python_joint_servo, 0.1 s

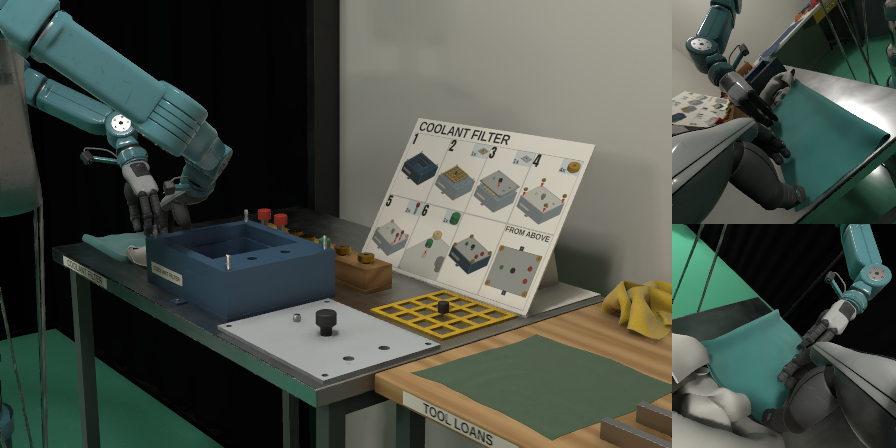R joints 52 26 -81 75 89 -45 -55, 422 -48 20, 0 2 -100, 1 100 2, 42, tips 16 18 124, 21 75 126, 4 75 125. L joints 57 34 -87 74 103 -44 -68, 433 117 22, 0 -2 -100, 0 100 -2, 42, tips 15 -18 125, 21 -75 125, 4 -75 126. Torso joints 417. Base. Camera -447 -1663 511, 60 76 -24, 79 -62 0
right.servo_j([0.913, 0.449, -1.416, 1.308, 1.548, -0.782, -0.967])
right.gripper.move(0.042)
right.move_thumb(0.016, 0.018, 0.124)
right.move_index(0.021, 0.075, 0.126)
right.move_middle(0.004, 0.075, 0.125)
left.servo_j([0.987, 0.593, -1.513, 1.300, 1.800, -0.761, -1.195])
left.gripper.move(0.042)
left.move_thumb(0.015, -0.018, 0.125)
left.move_index(0.021, -0.075, 0.125)
left.move_middle(0.004, -0.075, 0.126)
torso.move(0.417)
base.move(0.000, 0.000, 0.000)

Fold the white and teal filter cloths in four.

right.servo_j([0.909, 0.406, -1.415, 1.258, 1.547, -0.780, -0.979])
right.move_thumb(0.015, 0.018, 0.124)
left.servo_j([0.973, 0.585, -1.510, 1.284, 1.801, -0.756, -1.210])
left.move_index(0.021, -0.076, 0.125)
left.move_middle(0.004, -0.076, 0.126)
